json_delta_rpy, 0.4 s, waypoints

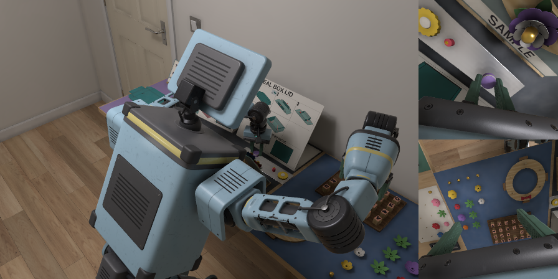R 379 -463 1127, 0 0 -100, 0 100 0, 110. L 515 58 851, 0 0 -100, -51 86 0, 26. Base. Camera -448 -772 1917, 51 60 -62, 75 -66 -3

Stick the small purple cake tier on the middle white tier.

{"right": {"position": {"x": -0.2, "y": 0.1, "z": 0.1}}, "left": {"position": {"x": -20.3, "y": 74.1, "z": 38.5}, "rotation": {"roll": 0.1, "pitch": 0.2, "yaw": -6.6}, "grip": 0.21}, "base": {"forward": -0.1, "left": -0.1, "turn_left": 0.0}}
